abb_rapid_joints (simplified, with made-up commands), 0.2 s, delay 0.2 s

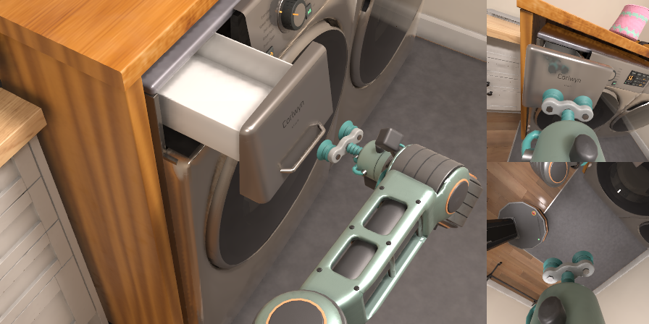R joints 142 -11 46 76 43 -61 83, 531 43 1109, 1 2 -100, 98 20 2, 40. L joints 69 44 105 104 57 90 147, 660 318 950, 83 50 -24, 53 -84 7, 40. Torso joints 632. Camera 85 590 1687, 60 -14 -78, -23 -97 0
T_ROB_R: MoveAbsJ [142.0,-11.5,45.9,75.7,42.6,-61.2,82.8], v10, fine, tool0;
T_ROB_R: g_MoveTo 40.0;
T_ROB_L: MoveAbsJ [69.5,43.8,105.2,103.9,57.0,89.8,146.7], v10, fine, tool0;
T_ROB_L: g_MoveTo 40.0;
Set_torso [631.7];

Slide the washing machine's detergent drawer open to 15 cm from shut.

T_ROB_L: MoveAbsJ [67.6,45.0,107.7,107.1,57.1,90.1,145.4], v80, fine, tool0;
